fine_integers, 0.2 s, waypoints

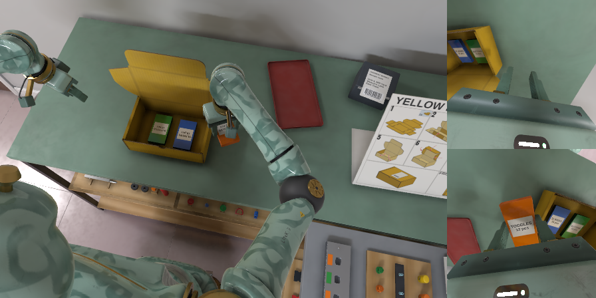R 541 -158 122, -2 1 -100, -52 85 2, 53. L 539 263 171, 17 -17 -97, 33 94 -11, 35. Base. Camera 141 -232 903, 40 8 -92, 20 -98 0
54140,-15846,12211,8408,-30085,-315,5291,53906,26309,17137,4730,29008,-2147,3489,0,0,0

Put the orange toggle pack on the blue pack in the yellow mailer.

54314,-12122,12155,6157,-30634,-336,4093,53910,26344,17116,4728,29007,-2152,3489,1,8,-3
